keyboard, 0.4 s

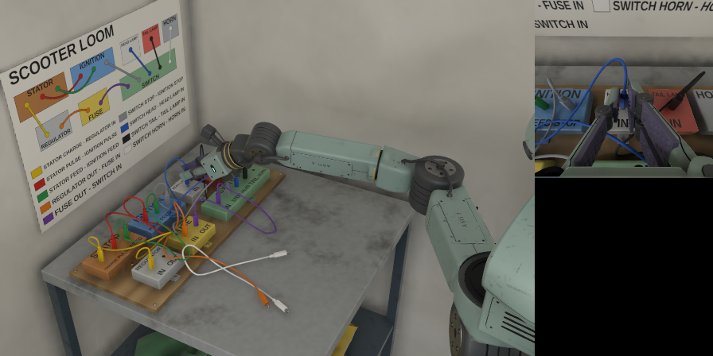R -193 814 1244, -73 56 40, 48 0 88, 9. Base. Camera 892, -1 56 83, 100 1 0

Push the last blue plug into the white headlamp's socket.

> a1 f11 w1 x9
